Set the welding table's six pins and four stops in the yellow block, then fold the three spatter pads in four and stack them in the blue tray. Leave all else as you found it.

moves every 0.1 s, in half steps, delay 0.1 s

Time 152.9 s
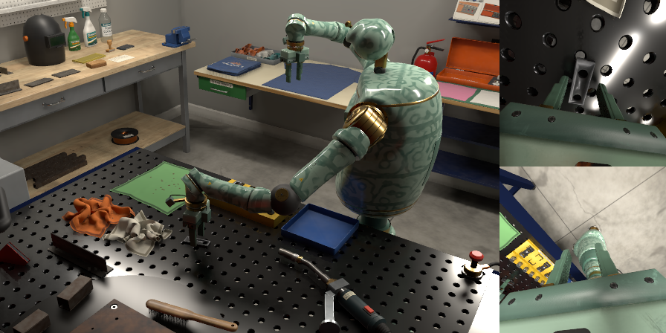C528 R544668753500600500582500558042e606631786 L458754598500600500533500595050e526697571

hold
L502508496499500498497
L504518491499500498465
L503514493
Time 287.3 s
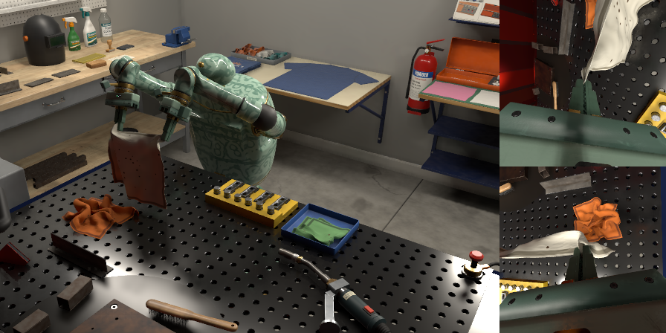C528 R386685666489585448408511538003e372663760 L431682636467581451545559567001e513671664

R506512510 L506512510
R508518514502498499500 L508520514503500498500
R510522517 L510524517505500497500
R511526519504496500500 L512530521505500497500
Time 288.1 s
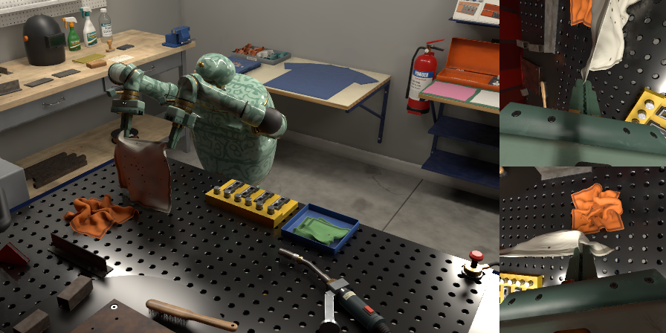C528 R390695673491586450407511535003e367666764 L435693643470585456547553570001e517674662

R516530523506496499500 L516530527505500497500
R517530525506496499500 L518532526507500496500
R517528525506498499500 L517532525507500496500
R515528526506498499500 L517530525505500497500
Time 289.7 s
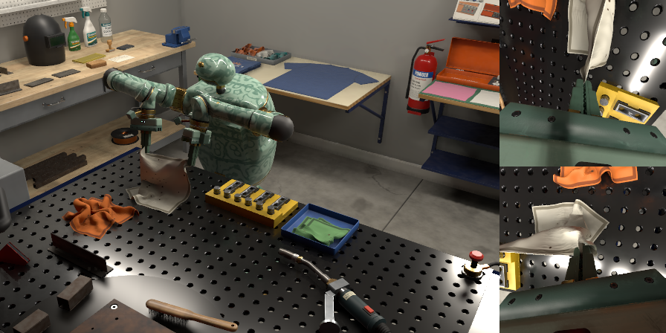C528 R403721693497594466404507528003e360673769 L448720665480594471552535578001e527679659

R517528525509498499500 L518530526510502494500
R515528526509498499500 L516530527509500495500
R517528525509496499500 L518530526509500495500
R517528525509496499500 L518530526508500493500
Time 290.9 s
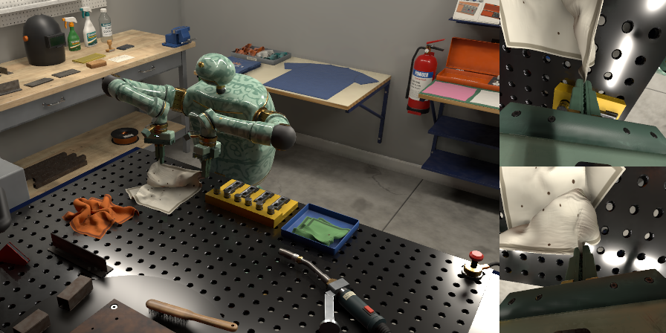C528 R413740708499599484403503523003e359679765 L460741682492599489555514582001e529686657

R518528526512496500500 L516532527509500495500
R518526526512496500500 L517532525510500494500
R517526525512498500500 L517530525509500495500
R514524524511498498500 L514528524509500495500
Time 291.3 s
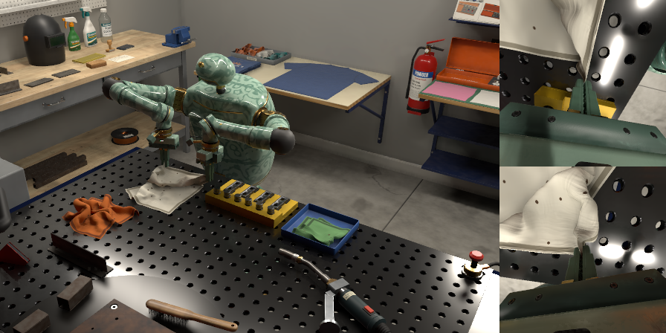C528 R417746714500600493402501521003e360681762 L463748687497600495556506583001e528690656

R513522522509496499500 L513524522507500496500
R513516518507496500500 L512518516505500497500
R510512513 L510514513505500497500
R504506507503500501500
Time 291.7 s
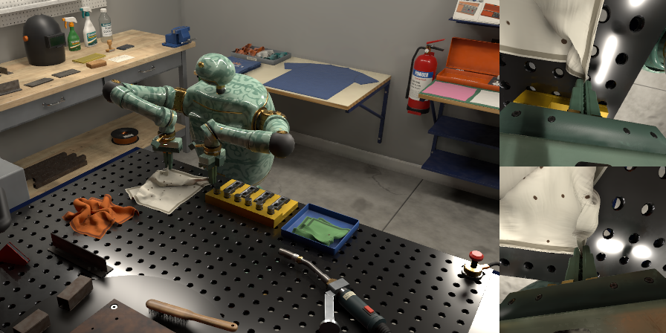C528 R419750718500600499402500519003e361683760 L466753691499600499556501583001e528693656

hold
hold
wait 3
L499500503
hold
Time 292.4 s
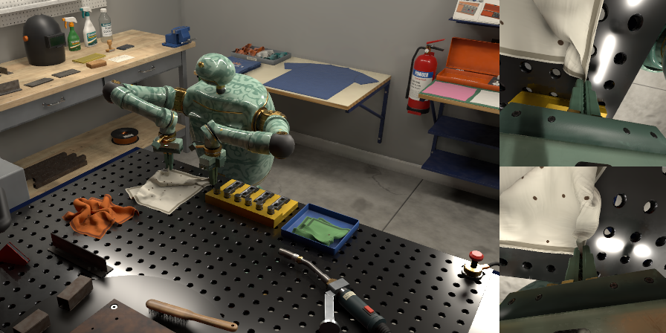C528 R419751718500600500402500519003e361683759 L466754692500600500556500583001e528693655

hold
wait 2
R503498505502500499500 L502498503502500499500
R505496509 L503496505503500498500
R506494510504500500500 L504494507504500495500
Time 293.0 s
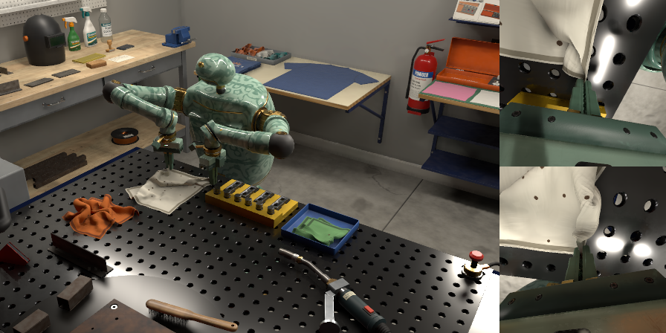C528 R420751719500600501402500519003e361684759 L466754692500600501556499583001e528693655

R508492514507500500500 L506494510506500494500
R509492515507500500500 L507494512509500495500
R511492519507500500500 L508494514510500494500
R510492520510500501500 L509494515510500494500
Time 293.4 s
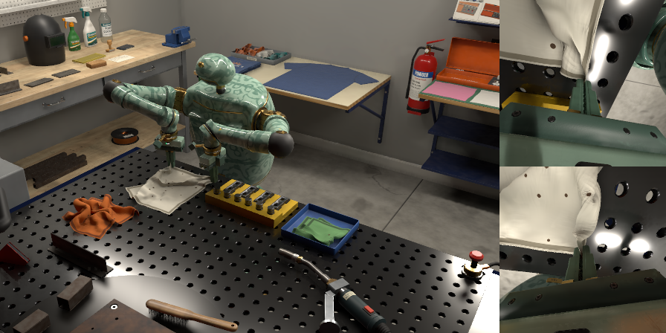C528 R421749722500600505402499519003e362683758 L467753694504600506555493583001e527693656

R510494520510498501500 L509496515509502492500
R511498522509498499500 L508498514509500492500
R511502522509500499500 L508500514512500493500
R511504522510500501500 L509504515512500493500
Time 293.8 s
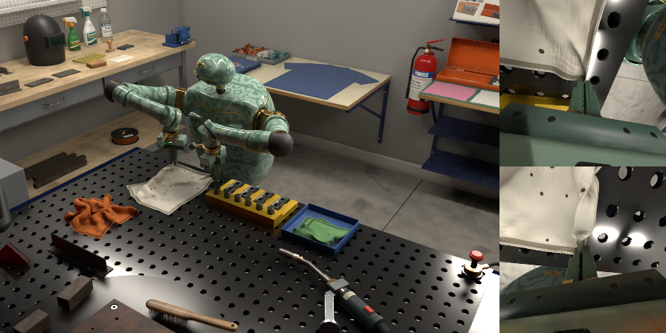C528 R424749726500599512402498519003e363682757 L469752697509599513555484582001e527692656

R511506519510500501500 L508506514510500494500
R509508518509500499500 L505504513509500495500
R508506516507500500500 L504504511509500495500
R505504513505500501500 L503504510506500494500
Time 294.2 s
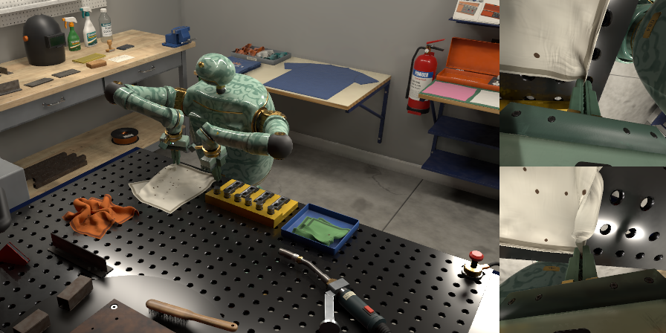C528 R426750730500598519402497519003e364683755 L470753700513597520554476580001e526694655

R505502509 L504502507
R503502505502500499500 L502500503502500499500
hold
L501500502
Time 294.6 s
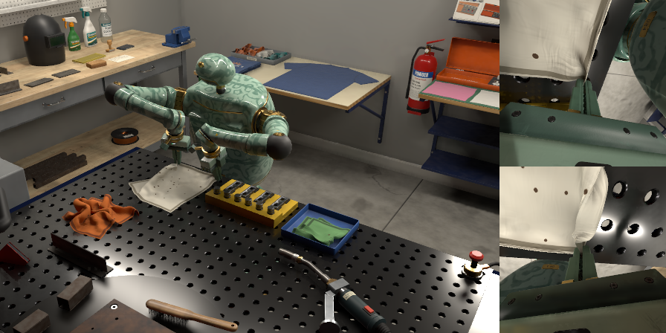C528 R426751731500598521402496519003e364684754 L471754701515596523554473580001e526694655

hold
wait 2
R500498500500500500522
hold
hold
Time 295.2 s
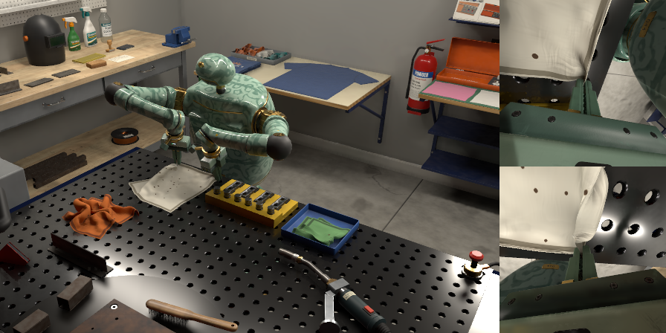C528 R426751731500598521402496519006e364684754 L471754701515596523554473580001e526695655

R501500502
R501500502500500500519
hold
hold
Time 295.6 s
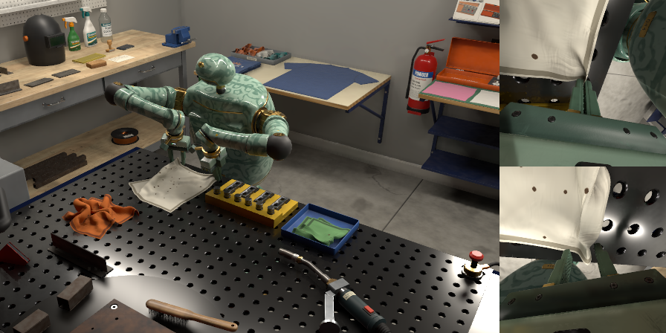C528 R426751731500598521402496519044e364684754 L471754701515596523554473580001e526695655

hold
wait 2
L500498500500500500520
hold
hold
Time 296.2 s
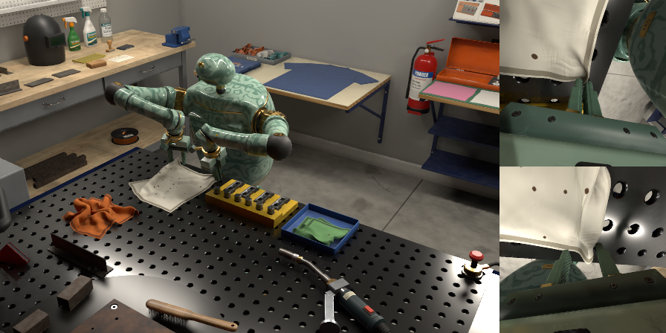C528 R426751731500598521402496519044e364684754 L471754701515596523554473580020e526695655

L501500502
R501492502 L501498502500500500508
R499482503498504497500 L501492502
R498468501497508490500 L501484502498500501500
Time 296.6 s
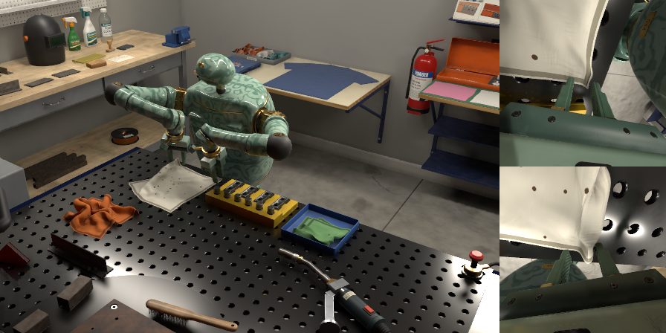C528 R426750731500598521402496519044e364684755 L471754701515596523554472580029e526694655

R496456500496512486500 L501476502497500502500
R489454497494518490510 L499472498497500502524
R485464495493526497500 L497470495497500502500e502486503
R481474492495530503500 L492470491493500504500
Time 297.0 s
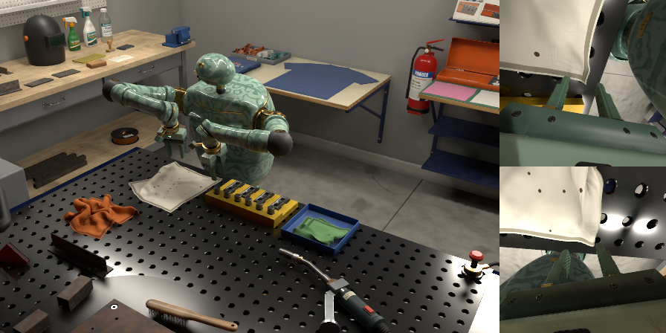C528 R425742731509598517404504528054e360682762 L471749701514597521554474580054e526691656

R478480490496532505500 L486474488491500505500
R475484489495534508500 L481478483490500506500
R473486490495534508500 L479480480490500506500
R473488490493532509500 L480482479491500508500
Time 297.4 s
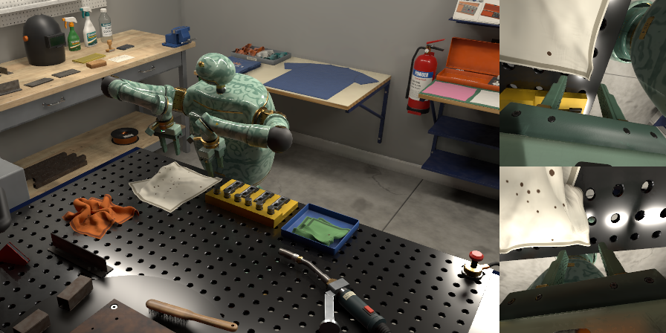C528 R420738729510599511413503549054e358680767 L468744698511598515555481581053e526688657

R474486488493532509500 L478482478489500509500
R475486489495534508500 L478482478488500507500
R473486490495534508500 L478482478490500506500
R473488490495530508500 L479482480490500506500
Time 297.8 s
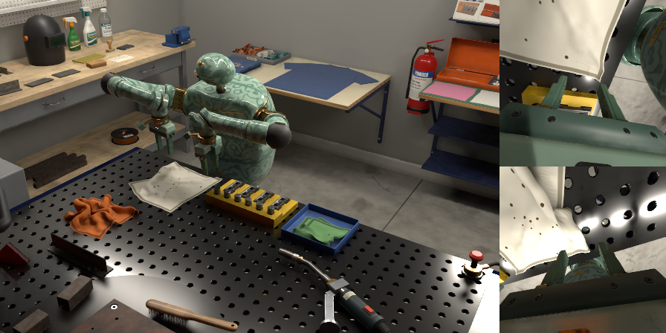C528 R415735726506600505428501569054e356679771 L463740693505600508556491583053e525685657

R476488491495528508500 L483484482490500506500
R480490493495524508500 L485486486492500507500
R485492495497518507500 L488490488496500505500
R491494496498512504500 L493494492497500502500
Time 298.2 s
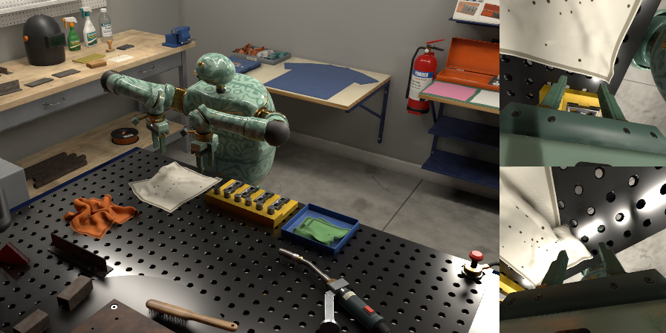C528 R409733724501600501444500583054e356677774 L459737689501600501556498583053e524683658

hold
hold
L501498502
hold
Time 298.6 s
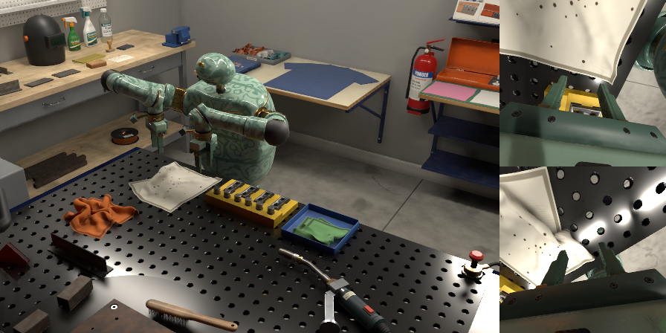C528 R408732724500600500449500586054e356677775 L458736688500600500556500583053e523682658

hold
R499500498500506500500 L499502498
R498502492500514500500 L498504497
R496504489500520500500 L495506496
R492504486500526500500 L492508495
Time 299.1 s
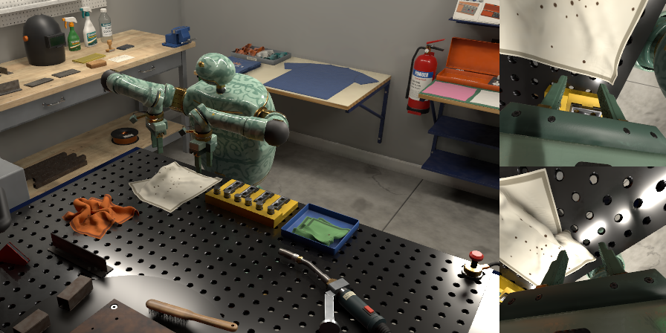C528 R408732723500600500453500588054e356677774 L458736688500600500556500583053e523683658

R491504485500532500500 L491510493
R490506483500536500500 L490512492
R489506481500538500500 L489512490
R489506481500538500500 L489512490
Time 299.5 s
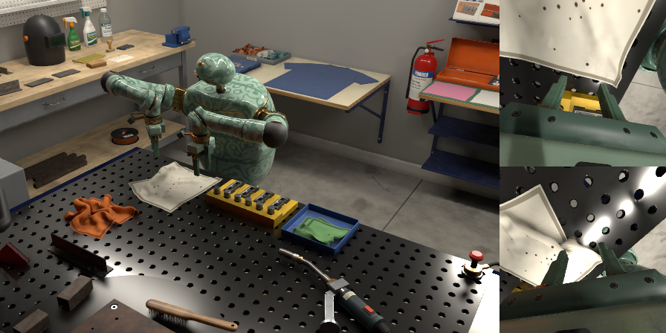C528 R406733719500600500474500597054e356678772 L456739686500600500556500583053e522685657

R491506482500538500500 L490512492
R491506482498536501500 L490512492
R490506483498536501500 L490512492
R490506483500536500500 L490512492
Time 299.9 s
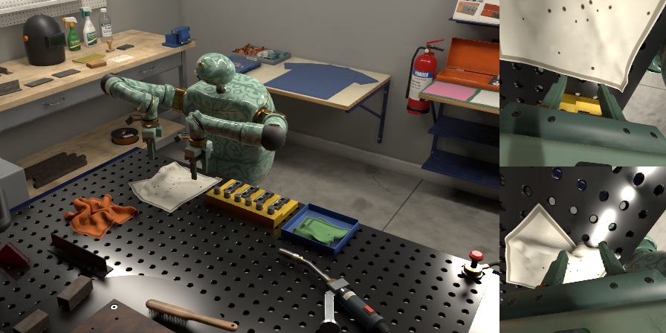C528 R403735715500600500502500600054e356680770 L453742684500600500556500583053e520687657

R489506481500538500500 L490510492
R490504480500538500500 L492510491
R491504482498536501500 L490512492
R491506482498536501500 L490512492
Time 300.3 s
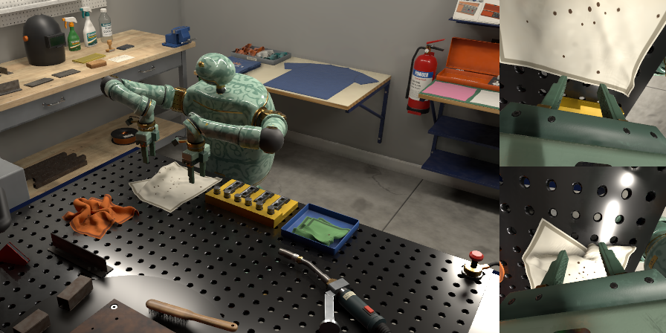C528 R401736711500600501530499595054e357681768 L451744682500600500556500583053e519689656

R489506481500538500500 L490512492
R489506481500538500500 L490512492
R490506483498536501500 L490514492
R491508485498536501500 L493514492
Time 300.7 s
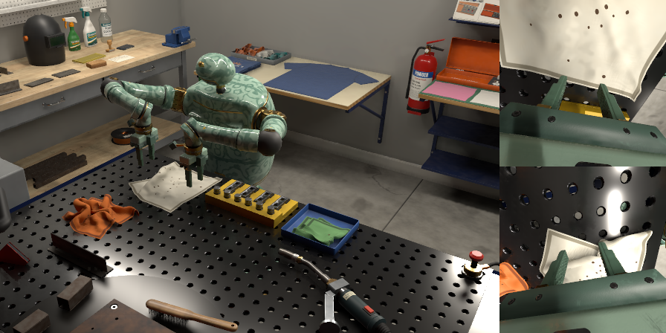C528 R399738707500600501555499584054e357683766 L449747680500600500556500583053e517691656

R494508485500536500500 L494514494
R494510485500538500500 L495516496
R492520484498536501500 L497518499
R491532482498534501500 L500518500
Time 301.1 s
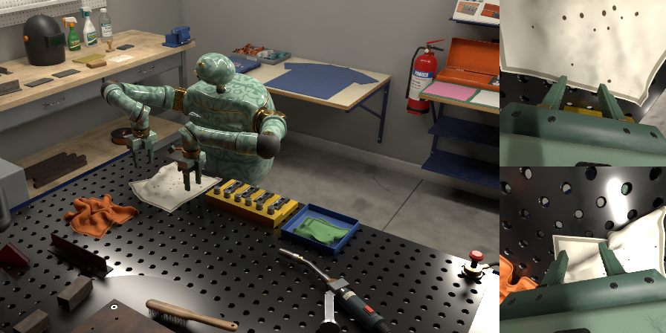C528 R397740703500600501576500565054e357685764 L448751678500600500556500583053e516694656

R494544485500528500500 L500516500
R497554490500522500500 L500514500
R500548496498516501500 L501510502
R501534497498512501500 L501506502
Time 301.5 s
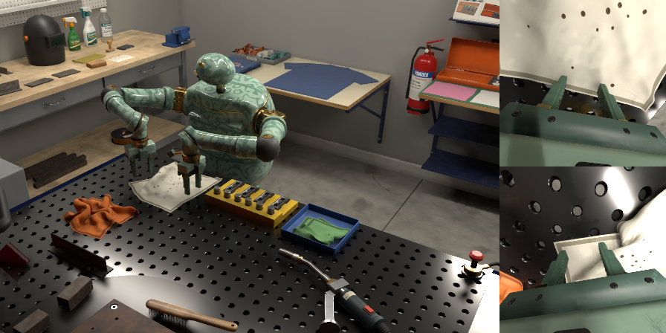C528 R395749700500600501588500547054e357691761 L447755678500600500556500583053e515697655

R502518499
hold
L501500502
hold
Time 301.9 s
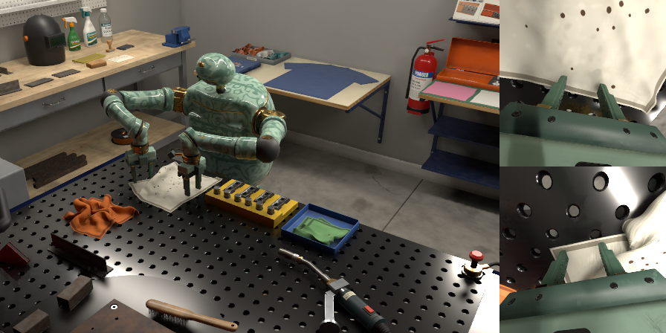C528 R395754699499600500590501543054e357694760 L447756678500600500556500583053e516697655

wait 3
L500502500
L500504500
L501504502
L501502502
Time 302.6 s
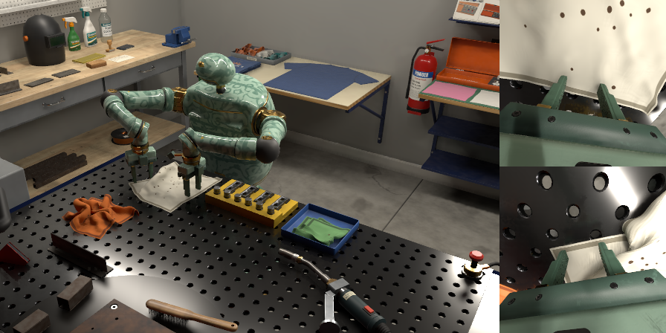C528 R395754699499600500590501543054e357694761 L447756678500600500556500583053e516698655

hold
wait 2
R501500502 L500500500
R501502502 L500502500
hold
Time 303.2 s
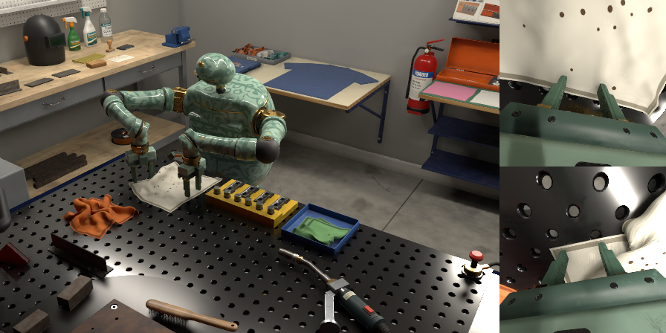C528 R395754699499600500590501543054e357694761 L447757678500600500556500583053e515698655

R500502500 L501502502
hold
R500502500
R498502501500498500500
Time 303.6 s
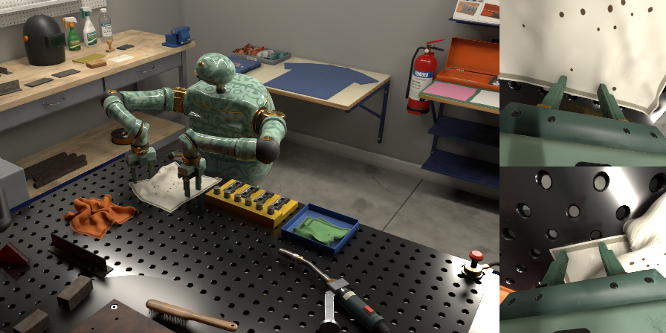C528 R395755699499600500590501543054e357694761 L447757678500600500556500583053e515698655

R494502501500496500500 L501504502
R489502502499492498500
R488502503499488498500
R485502502500486500500
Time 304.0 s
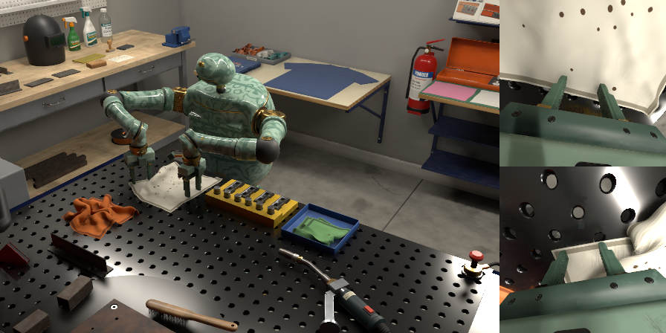C528 R394756700500600500588500547054e356694761 L447757678500600500556500583053e515698655

R482502501500484500500
R481502500500484500500
R481502500501482502500
R481502500501480502500
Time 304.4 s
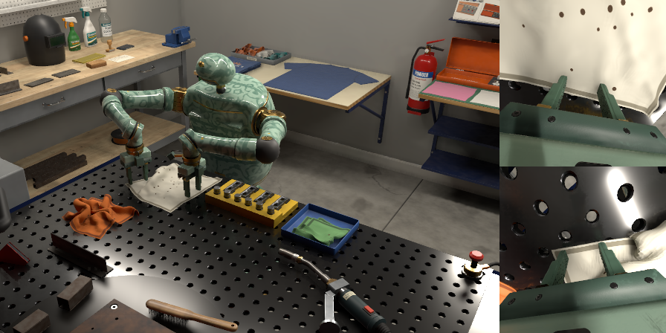C528 R390756700500600500582500557054e355694763 L447757678500600500556500583053e515698655

R481502500500480500500
R482502497500482500500
R482502497500482500500
R482502497500482500500
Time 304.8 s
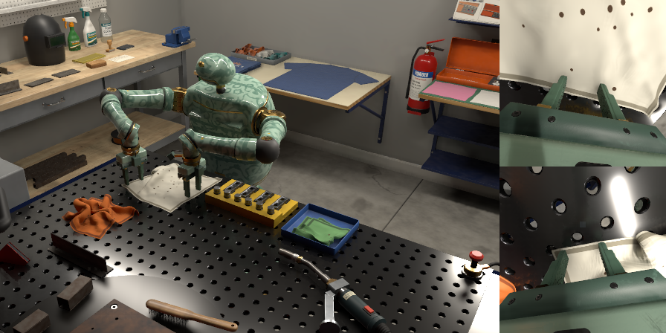C528 R386756699500600500573500568054e355694764 L447757678500600500556500583053e515698655

R481502495500482500500
R483502494500484500500
R483502494501484502500
R483502494501484502500
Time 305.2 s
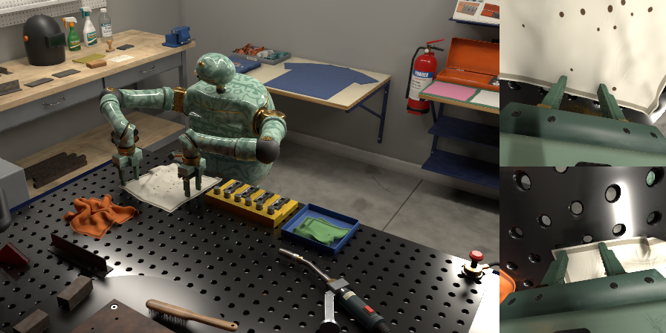C528 R382756698501600500564500577054e355693765 L447757678500600500556500583053e515698655

R487502494500486500500
R491502496500490500500
R492502498500492500500
hold
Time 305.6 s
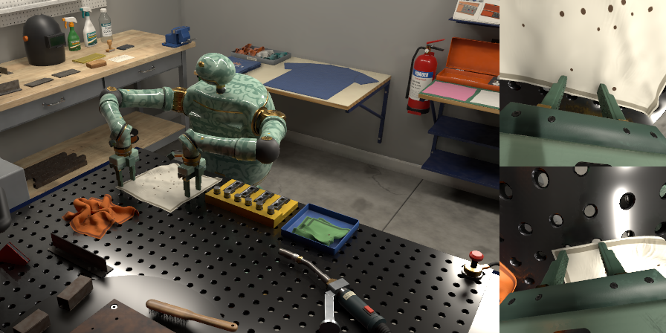C528 R380756697500600500557500582054e355693765 L447757678500600500556500583053e515698655

hold
hold
R502490503
R506482506
R512472512
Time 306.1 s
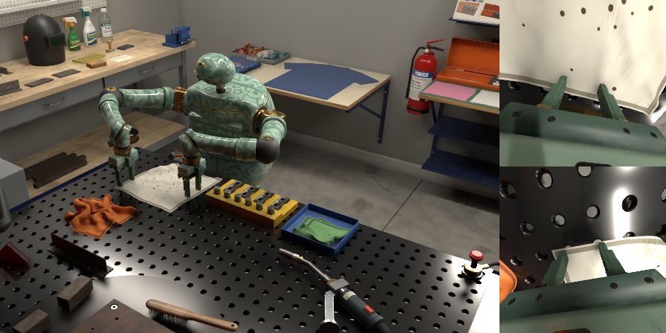C528 R379755697500600500556500583054e355692765 L447757678500600500556500583053e515698655

R519466517 L500502500
R530470526
R539482535 L501504502
R542490540
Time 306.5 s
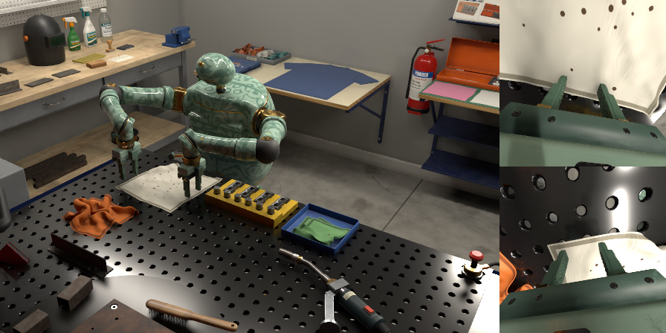C528 R383749701500600500556500583054e355689767 L447757678500600500556500583053e515698655

R543494542
R543496542
R541500538
R532516530
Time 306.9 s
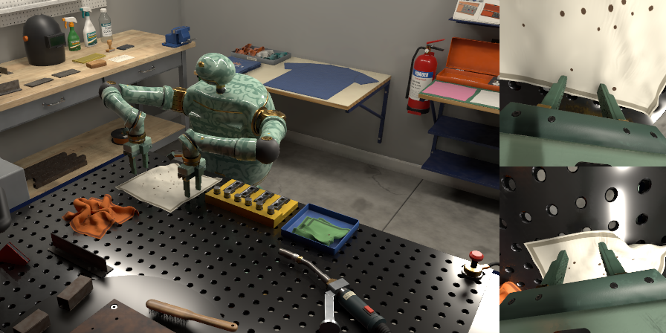C528 R393747709500600500556500583054e353688770 L447757678500600500556500583053e515698655

R520530521
R510532513
R504524507
R502514503
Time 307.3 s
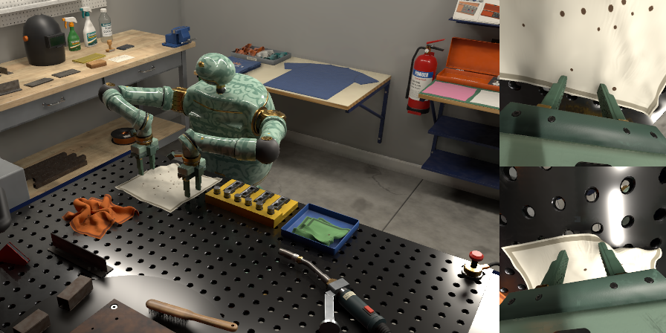C528 R397752714500600500556500583054e353691771 L447757678500600500556500583053e515698655

hold
hold
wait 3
R499500498
hold
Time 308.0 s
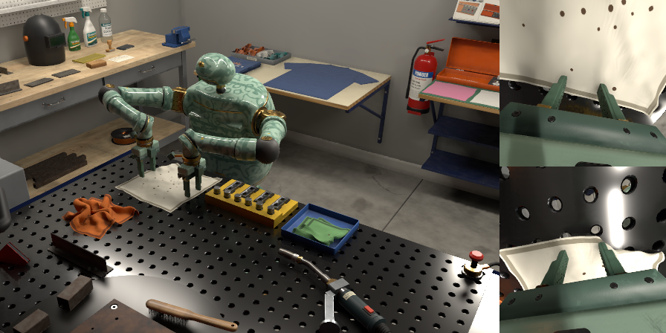C528 R397754714500600500556500583054e352692771 L447757678500600500556500583053e515698655

hold
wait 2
R503502501
R503504501
R500506500
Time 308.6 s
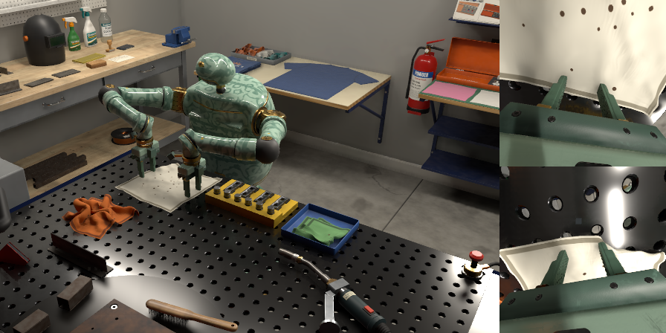C528 R397755714500600500556500583054e352692770 L447757678500600500556500583053e515698655

R500504500500500500486
hold
hold
R500502500
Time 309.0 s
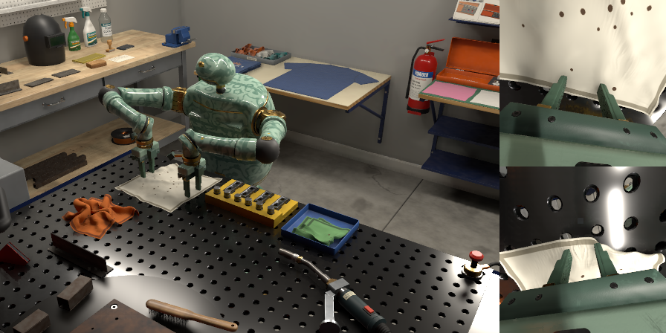C528 R397755714500600500556500583040e352692770 L447757678500600500556500583053e515698655

R500502500500500500484
hold
R500504500
hold
R501506502498500501490
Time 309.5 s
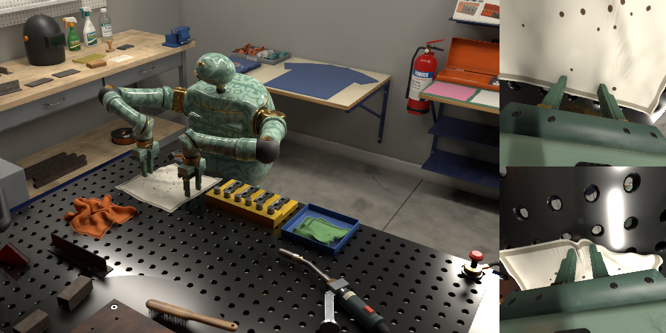C528 R397756714500600500556500583024e352693770 L447757678500600500556500583053e515698655

R501506502498500501490
R498506501500500500493
R498506501500500500493
R500504500500500500495
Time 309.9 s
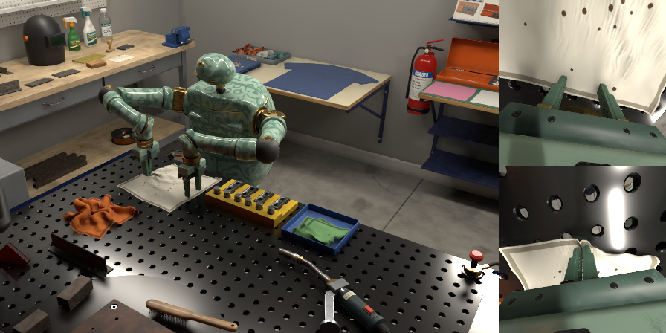C528 R397756714500600500556500583004e352693770 L447757678500600500556500583053e515698655

hold
R501506502
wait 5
L500506500
hold
L500506500500500500490
L500506500500500500490
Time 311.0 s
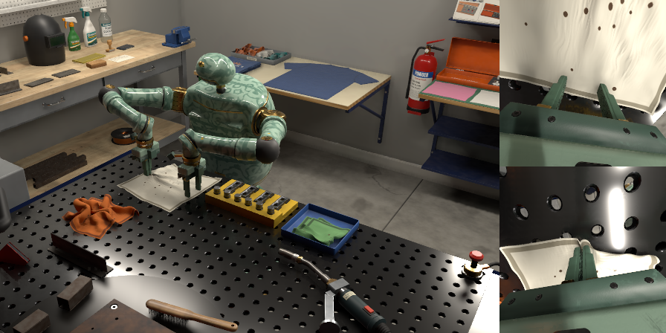C528 R398756714500600499556501583003e352693770 L447757678500600500556500583053e515698655

L500506500500500500494
hold
hold
hold
L501508502501500502490
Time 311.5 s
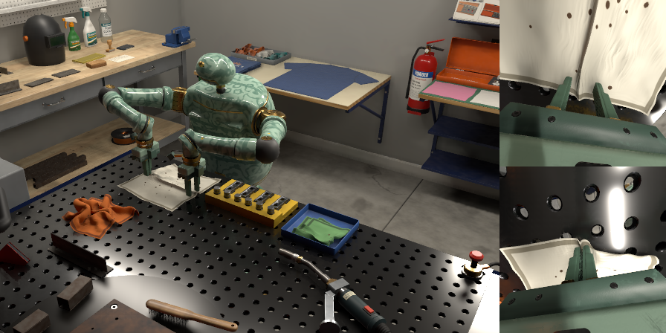C528 R398756714500600499556501583003e352693770 L447757678500600500556500583038e515698655

L501506502501500502490
L500506500500500500495
hold
hold
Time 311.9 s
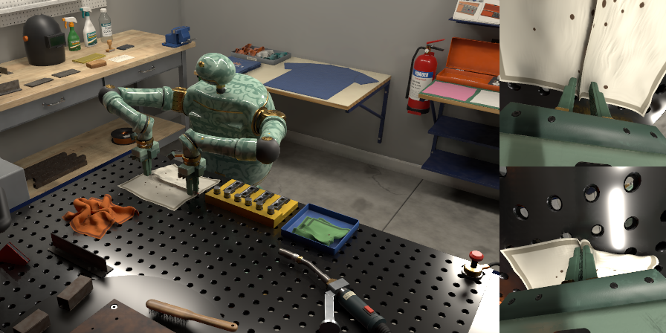C528 R398756714500600499556501583003e352693770 L447757678500600500556500583023e515698655

hold
L502508499500500500490
L502506499500500500490
L500506500500500500493
